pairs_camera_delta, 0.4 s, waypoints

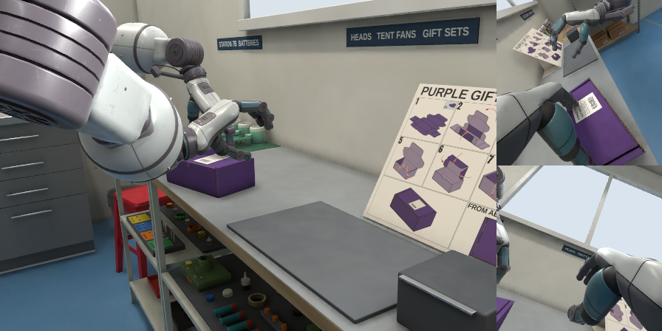R 10 -60 1000, 67 33 67, 47 -88 -4, 59, tips 21 18 153, 30 98 154, 6 98 155. L -113 -66 1254, 0 92 39, -68 -29 67, 119, tips 21 14 152, 30 -129 154, 6 -130 155. Base. Camera 368, -6 -96 -26

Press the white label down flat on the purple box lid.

R: position x=+0 y=+0 z=+0 grip=+1 thumb thumb_x=+0 thumb_y=+0 thumb_z=+0 index index_x=+0 index_y=+0 index_z=+0 middle middle_x=+0 middle_y=+0 middle_z=+0 | L: position x=+0 y=+12 z=+3 thumb thumb_x=+0 thumb_y=-1 thumb_z=+0 index index_x=+0 index_y=-1 index_z=-1 middle middle_x=+0 middle_y=-1 middle_z=+0 | base forward=+0 left=+0 turn_left=+0.0
